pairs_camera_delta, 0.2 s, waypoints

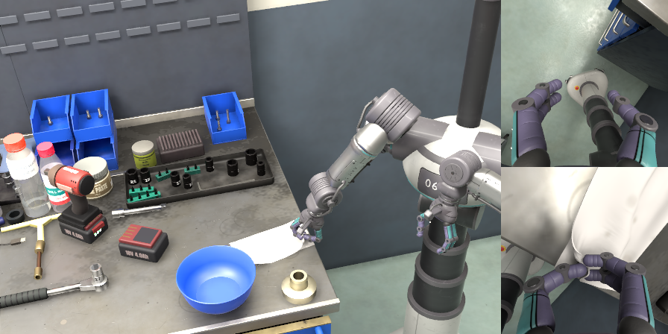R 125 170 1412, -23 69 69, -85 -49 21, 0, tips 0 -4 83, 8 4 85, -8 3 84. L 369 150 1208, -17 86 48, -59 -48 65, 45, tips 0 29 96, 8 -27 97, -8 -28 97. Camera 985, -7 -81 -58

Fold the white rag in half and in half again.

R: position x=+0 y=+0 z=+0 grip=+14 thumb thumb_x=+0 thumb_y=-11 thumb_z=+2 index index_x=+0 index_y=+10 index_z=+0 middle middle_x=+0 middle_y=+11 middle_z=+1 | L: position x=+0 y=+0 z=+0 rotation rx=-0.2 ry=+0.2 rz=+0.5 grip=+1 thumb thumb_x=+0 thumb_y=+0 thumb_z=+1 index index_x=+0 index_y=+0 index_z=+0 middle middle_x=+0 middle_y=+0 middle_z=+0
